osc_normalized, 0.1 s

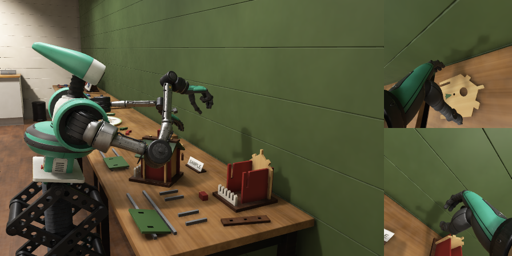R 605 -145 330, 43 -11 -90, 90 11 42, 35, tips 15 20 125, 24 69 125, 6 70 125, -10 40 66, -21 39 60. L 667 364 90, 1 5 -100, -91 -41 -3, 96, tips 15 27 114, 21 -120 115, 4 -121 116, -13 -122 112, -29 -118 91. Base. Camera -79 -1439 576, 42 88 -23, 90 -43 2

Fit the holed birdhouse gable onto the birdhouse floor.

[-0.002, 0.016, 0.008, 0.081, 0.063, -0.063, 0.38, 0.000, 0.046, -0.006, 0.000, -0.016, -0.006, 0.000, -0.029, -0.006, 0.000, 0.000, 0.000, 0.003, 0.000, -0.011, 0.006, -0.014, -0.059, 0.000, 0.000, 0.000, -1.00, 0.000, 0.000, 0.000, 0.000, 0.000, 0.000, 0.000, 0.000, 0.000, 0.000, 0.000, 0.000, 0.000, 0.000, 0.000, 0.000, 0.000, 0.000]
